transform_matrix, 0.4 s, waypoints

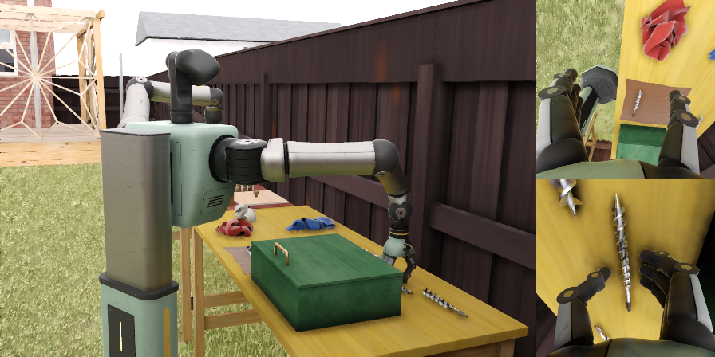R 564 -454 22, 0 0 -100, -83 56 0, 42, tips 0 -31 145, 23 29 146, 0 29 146, -23 29 146. L 536 343 293, -1 0 -100, 87 -50 -1, 126, tips 0 76 145, 23 -74 147, 0 -74 147, -23 -74 147. Base. Camera -923 -1073 634, 78 60 -18, 62 -79 1
right matrix: -0.559 -0.829 -0.002 0.564 -0.829 0.559 -0.004 -0.454 0.005 -0.001 -1.000 0.022; gripper: 0.042; thumb: 0.000 -0.031 0.145; index: 0.023 0.029 0.146; middle: 0.000 0.029 0.146; ring: -0.023 0.029 0.146
left matrix: 0.495 0.869 -0.009 0.536 0.869 -0.495 -0.001 0.343 -0.005 -0.007 -1.000 0.293; gripper: 0.126; thumb: 0.000 0.076 0.145; index: 0.023 -0.074 0.147; middle: 0.000 -0.074 0.147; ring: -0.023 -0.074 0.147
base: 0.000 0.000 0.000

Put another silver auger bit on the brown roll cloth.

right matrix: -0.559 -0.829 -0.001 0.564 -0.829 0.559 -0.004 -0.454 0.004 -0.001 -1.000 0.018; thumb: 0.000 -0.031 0.144
left matrix: 0.495 0.869 -0.009 0.536 0.869 -0.495 -0.003 0.342 -0.007 -0.006 -1.000 0.293
base: 0.000 0.000 0.001
